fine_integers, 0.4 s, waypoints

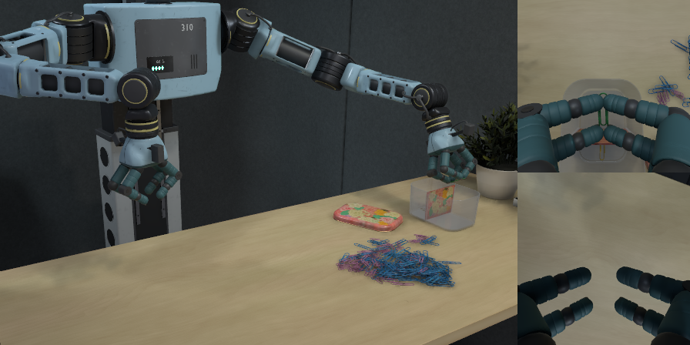R 439 -250 155, 0 0 -100, -17 99 0, 22, tips 19 -19 109, 19 19 109, -19 19 109, -19 -19 109. L 649 454 103, 50 -4 -87, -9 -100 0, 0, tips 19 7 109, 19 -8 109, -19 -8 109, -19 8 109. Camera 1370 -703 554, -75 58 -32, 61 79 1
43872,-25031,15518,-2689,31297,46,2227,1856,-1902,10870,1857,1945,10900,-1857,1897,10896,-1857,-1920,10925,64930,45418,10326,30103,-1283,8038,0,1857,651,10943,1857,-777,10940,-1857,-780,10934,-1857,795,10929

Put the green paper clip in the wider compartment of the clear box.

43879,-25050,15507,-2688,31302,33,2223,1855,-1897,10831,1857,1961,10839,-1857,1836,10840,-1857,-1905,10930,65008,45529,7431,30104,-1287,8039,0,1857,354,10760,1857,-342,10616,-1857,-350,10605,-1857,320,10618
